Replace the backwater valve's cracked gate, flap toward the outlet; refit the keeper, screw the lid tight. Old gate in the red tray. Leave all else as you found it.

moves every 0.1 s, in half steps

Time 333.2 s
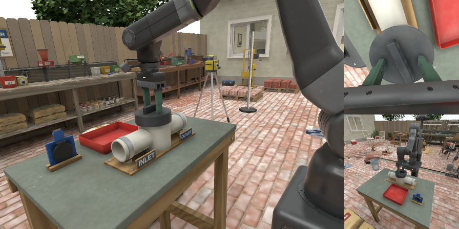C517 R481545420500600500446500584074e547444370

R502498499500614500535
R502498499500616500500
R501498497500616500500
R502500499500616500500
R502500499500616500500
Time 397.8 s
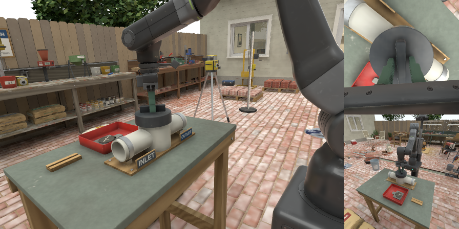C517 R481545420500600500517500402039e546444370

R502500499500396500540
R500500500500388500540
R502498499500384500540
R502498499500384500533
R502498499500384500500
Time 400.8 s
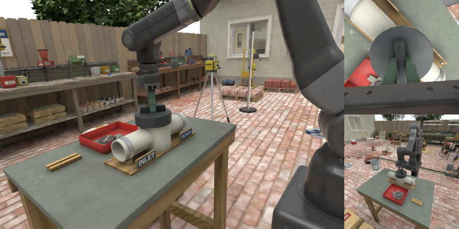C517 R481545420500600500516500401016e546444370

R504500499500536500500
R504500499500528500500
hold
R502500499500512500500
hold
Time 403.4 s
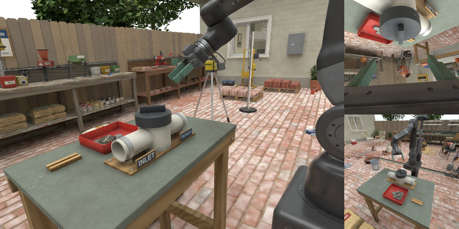C517 R499519423424564488516500401100e583432360

hold
hold
hold
hold
hold
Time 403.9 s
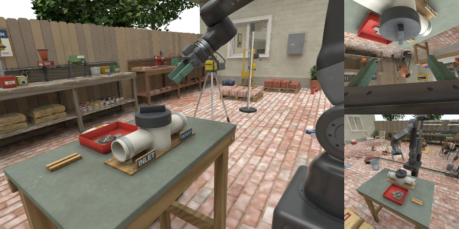C517 R499519423424564488516500401100e583432360

R502498499
hold
hold
hold
hold
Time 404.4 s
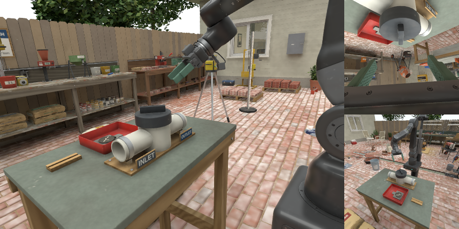C517 R499519423424564488516500401100e583432360

done
